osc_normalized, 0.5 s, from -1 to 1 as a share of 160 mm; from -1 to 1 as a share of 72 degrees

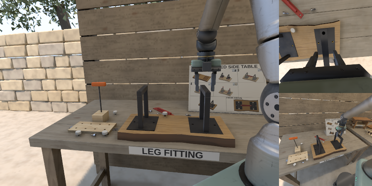R 430 -205 199, 0 0 -100, -65 -76 0, 52. Camera -85 379 355, 86 -45 -22, -47 -88 -4

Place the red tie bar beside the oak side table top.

[0.395, -0.130, 0.251, -0.001, -0.001, 0.113, 0.35]
